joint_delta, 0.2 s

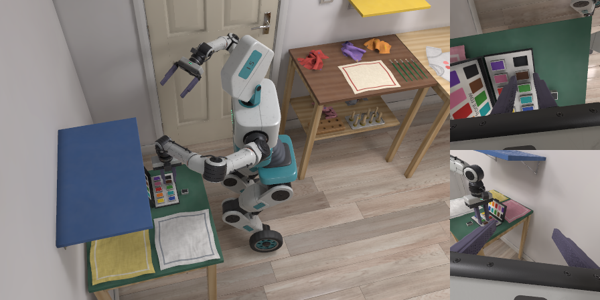R joints 106 79 -70 134 -81 46 -161, 434 -134 1081, 63 68 -38, 73 -68 0, 128. L joints -52 137 51 103 115 -75 -31, 457 239 839, 0 0 -100, -98 -20 0, 37. Torso joints 206. Base. Camera 263 1407 2419, -4 -65 -76, -100 5 1

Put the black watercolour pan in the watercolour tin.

R500500500500499501501500 L538443484563486487496500
